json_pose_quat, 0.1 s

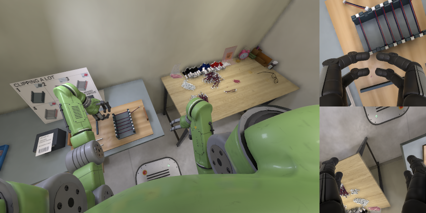R 283 -218 122, 10 -3 -99, 29 96 0, 126, tips 18 -79 144, 18 79 144, -18 79 144, -18 -78 144. L 507 230 100, -1 -34 -94, -96 25 -8, 11, tips 18 13 131, 18 -14 130, -18 -14 130, -18 13 131. Base. Camera 98 -17 720, 51 -14 -85, -25 -97 0
{"right": {"position": [0.283, -0.218, 0.122], "rotation": [0.051, 0.147, 0.988, -0.005], "gripper": 0.126, "thumb": [0.018, -0.079, 0.144], "index": [0.018, 0.079, 0.144], "middle": [-0.018, 0.079, 0.144], "ring": [-0.018, -0.078, 0.144]}, "left": {"position": [0.507, 0.230, 0.100], "rotation": [0.109, 0.597, -0.783, 0.134], "gripper": 0.011, "thumb": [0.018, 0.013, 0.131], "index": [0.018, -0.014, 0.130], "middle": [-0.018, -0.014, 0.130], "ring": [-0.018, 0.013, 0.131]}, "base": [0.000, 0.000, 0.000]}

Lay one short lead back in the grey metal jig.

{"right": {"position": [0.283, -0.219, 0.122], "ring": [-0.018, -0.079, 0.144]}, "left": {"position": [0.507, 0.221, 0.100], "rotation": [0.095, 0.534, -0.832, 0.114], "ring": [-0.018, 0.012, 0.131]}}
